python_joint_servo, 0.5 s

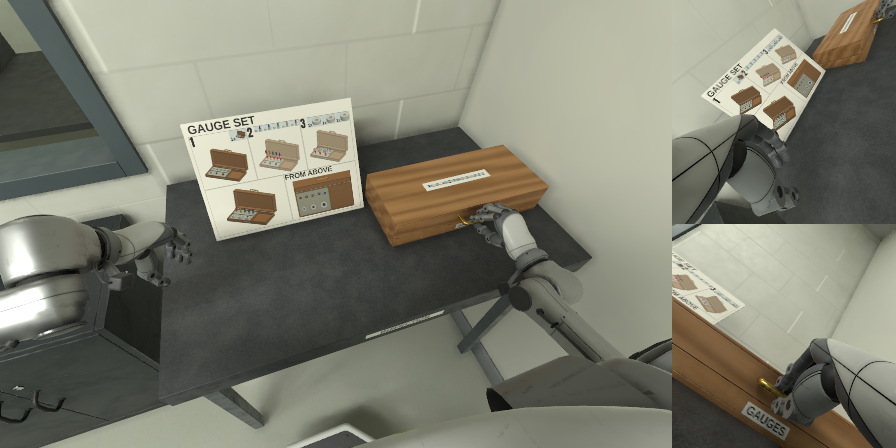R joints -23 40 1 105 50 12 -11, 507 -534 61, 81 0 -58, 58 0 81, 3, tips 17 39 135, 26 59 137, 7 58 136, -12 61 132. L joints 50 69 -73 135 36 -54 55, 526 178 152, 0 0 -100, -82 57 0, 36, tips 14 -24 134, 25 -77 135, 6 -77 136, -11 -77 131. Torso joints 836. Base. Head -18 50. Camera 127 -24 670, 61 -20 -77, -31 -95 0
right.servo_j([-0.399, 0.694, 0.012, 1.833, 0.878, 0.203, -0.199])
right.gripper.move(0.003)
right.move_thumb(0.017, 0.039, 0.135)
right.move_index(0.026, 0.059, 0.137)
right.move_middle(0.007, 0.058, 0.136)
right.move_ring(-0.012, 0.061, 0.132)
left.servo_j([0.866, 1.208, -1.266, 2.354, 0.623, -0.939, 0.966])
left.gripper.move(0.036)
left.move_thumb(0.014, -0.024, 0.134)
left.move_index(0.025, -0.077, 0.135)
left.move_middle(0.006, -0.077, 0.136)
left.move_ring(-0.011, -0.077, 0.131)
torso.move(0.836)
base.move(0.000, 0.000, 0.000)
head.move(-0.313, 0.874)

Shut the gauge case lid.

right.servo_j([-0.401, 0.692, 0.012, 1.832, 0.879, 0.198, -0.200])
right.gripper.move(0.028)
right.move_thumb(0.015, 0.028, 0.135)
right.move_index(0.025, 0.075, 0.134)
right.move_middle(0.006, 0.075, 0.134)
right.move_ring(-0.012, 0.073, 0.131)
left.servo_j([0.867, 1.208, -1.266, 2.352, 0.625, -0.938, 0.965])
left.move_index(0.025, -0.077, 0.136)
